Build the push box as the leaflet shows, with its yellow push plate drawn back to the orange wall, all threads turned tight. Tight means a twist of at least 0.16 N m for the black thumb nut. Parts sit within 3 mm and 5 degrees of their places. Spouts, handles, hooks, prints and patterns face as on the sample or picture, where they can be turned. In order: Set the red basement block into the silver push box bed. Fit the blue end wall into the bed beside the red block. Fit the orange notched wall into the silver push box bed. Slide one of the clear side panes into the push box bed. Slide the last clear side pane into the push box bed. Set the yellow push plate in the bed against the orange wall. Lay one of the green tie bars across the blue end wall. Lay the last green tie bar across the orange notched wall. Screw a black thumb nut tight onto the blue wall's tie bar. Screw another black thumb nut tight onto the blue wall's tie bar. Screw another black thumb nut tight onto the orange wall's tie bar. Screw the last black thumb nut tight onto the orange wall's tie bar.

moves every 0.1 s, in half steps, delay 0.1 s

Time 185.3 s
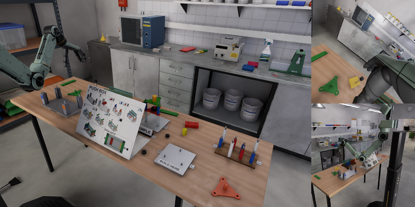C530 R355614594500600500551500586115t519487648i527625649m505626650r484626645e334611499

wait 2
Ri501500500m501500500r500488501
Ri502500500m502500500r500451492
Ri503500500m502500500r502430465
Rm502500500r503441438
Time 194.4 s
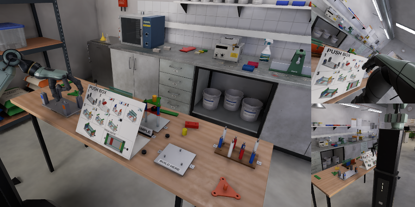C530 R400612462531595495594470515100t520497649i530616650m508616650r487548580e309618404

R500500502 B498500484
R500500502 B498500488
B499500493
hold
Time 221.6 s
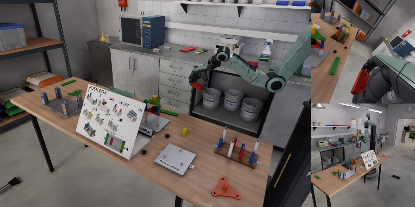C530 R574631546500600500434500575078t520508649i530606650m508605650r486551568e674611515

R502492510
hold
hold
hold
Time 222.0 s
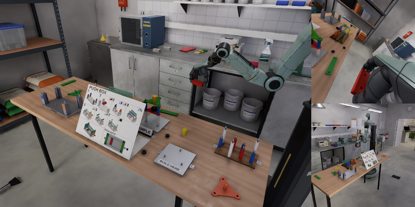C530 R575628550501600500433500574078t520508649i530606650m508605650r486551568e674611516

B501500501
B505500502
B510500505
B515500508
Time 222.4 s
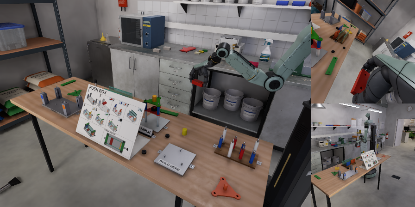C530 R575628550501600500433500574078t520508649i530606650m508605650r486551568e673611517

B520500511
B526500513
B531500516
B535501519
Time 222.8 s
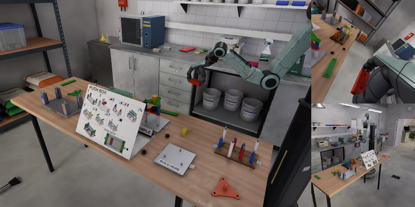C530 R570628555501600500430500572078t520508649i530606650m508605650r486551568e669611527

B538501521
B543501521
R500500500 B547501523
B550501526
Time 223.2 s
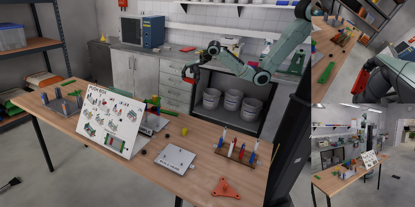C530 R561628562501600500426500567078t520508649i530606650m508605650r486551568e661611542

B553501527
R498500500 B556502529
R498500500500498500500 B559502531
B561502530
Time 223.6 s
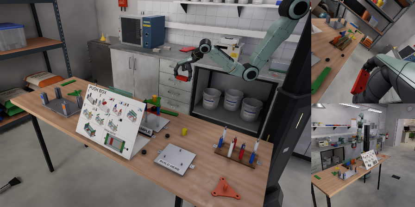C530 R548628571501600500420500559078t520508649i531606650m508605650r486551568e649611560

B562502530
B563502532
B564502532
B565502533
